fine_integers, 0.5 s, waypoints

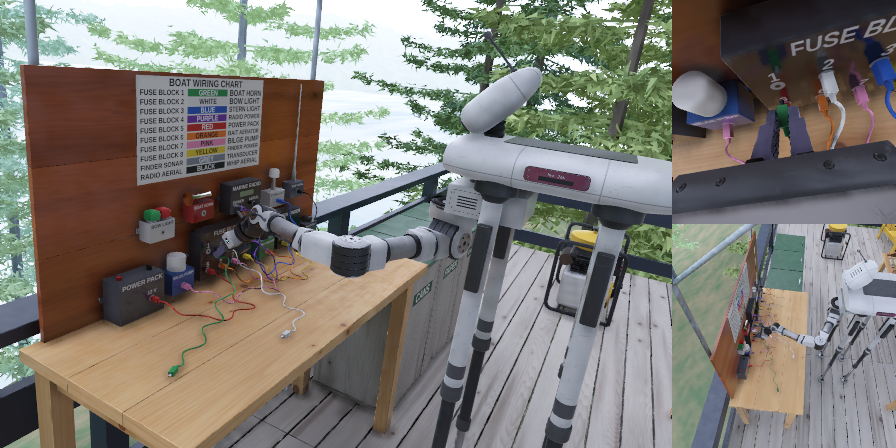R 887 220 127, 71 0 -71, -2 -100 -1, 13. Base. Camera -112 1384 732, 44 -85 -30, -87 -49 11
88699,21987,12671,-28985,299,-12039,1281,0,0,0

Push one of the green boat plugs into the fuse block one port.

90177,22140,12904,-29082,267,-11974,0,1,0,0
